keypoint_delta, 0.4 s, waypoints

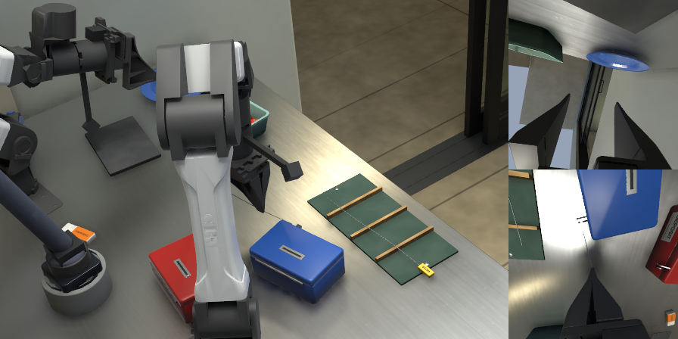R -99 881 1009, -5 100 -5, -65 -8 -76, 0. L -316 822 1357, 75 32 58, -63 4 78, 75. Camera 925, -8 62 78, 99 12 0

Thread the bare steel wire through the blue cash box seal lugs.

R505499493499500503499501503
